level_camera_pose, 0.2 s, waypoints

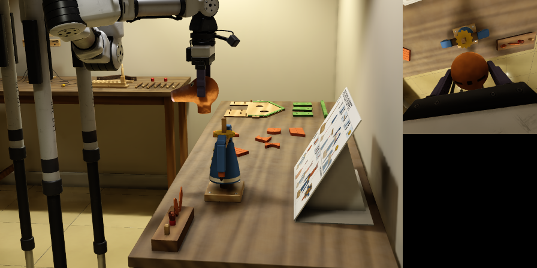R 0 292 1547, -1 100 -1, -16 -1 -99, 78. Base. Camera 594, -1 26 97, 100 2 0
R500573637499600499484499401078 B500500500

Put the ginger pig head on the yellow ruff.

R500573638499600499484499401075
